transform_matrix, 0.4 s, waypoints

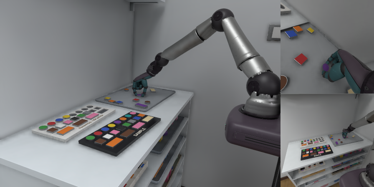R 668 -114 19, 0 0 -100, 99 15 0, 13, tips 15 27 124, 15 67 125, 7 44 70, -10 40 62, -21 40 56. Base. Camera 36 931 362, 50 -83 -27, -85 -53 5
matrix: -0.152 0.988 0.001 0.668 0.988 0.152 -0.001 -0.114 -0.001 0.001 -1.000 0.019; gripper: 0.013; thumb: 0.015 0.027 0.124; index: 0.015 0.067 0.125; middle: 0.007 0.044 0.070; ring: -0.010 0.040 0.062; little: -0.021 0.040 0.056
base: 0.000 0.000 0.000

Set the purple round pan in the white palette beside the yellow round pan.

matrix: -0.186 0.983 -0.001 0.671 0.983 0.186 0.000 -0.096 0.000 -0.001 -1.000 0.047; gripper: 0.000; thumb: 0.016 0.039 0.121; index: 0.017 0.055 0.122; middle: 0.007 0.044 0.066; ring: -0.010 0.040 0.058; little: -0.021 0.040 0.053
